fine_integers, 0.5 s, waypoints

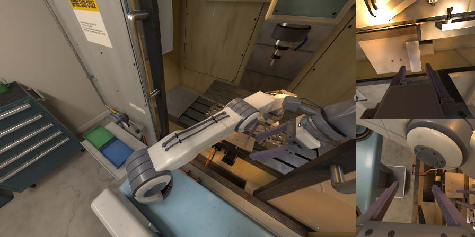R 533 -49 268, -3 41 -91, 100 -2 -4, 80. L 766 -88 53, -26 1 -96, -4 -100 0, 46. Camera 226 46 603, 56 40 -72, 57 -82 0
53332,-4917,26750,-20020,-19450,-3921,8000,76603,-8848,5267,-31077,565,4167,4600

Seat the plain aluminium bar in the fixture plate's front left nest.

53331,-4907,26745,-20019,-19448,-3916,8000,76688,-8771,1128,-31114,-15,4090,4600
